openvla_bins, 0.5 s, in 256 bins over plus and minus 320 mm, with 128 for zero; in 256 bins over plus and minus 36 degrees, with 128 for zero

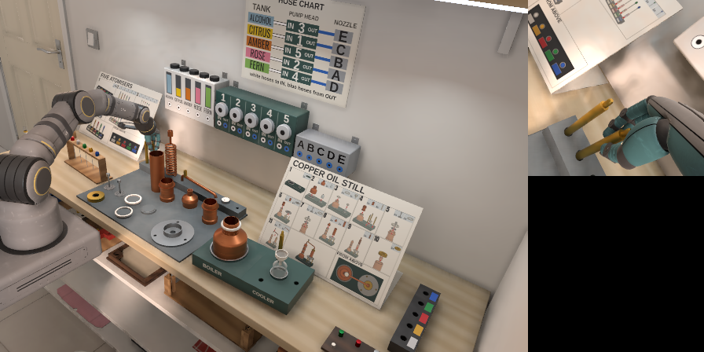R -432 -103 1569, -9 87 49, 28 -46 85, 3, tips 13 31 104, 20 49 105, 5 45 104. Base. Camera 1590, 9 -87 -49

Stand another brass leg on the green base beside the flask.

129 119 123 128 128 128 0 128 128 128 128 128 128 128 128 128 128 128 128
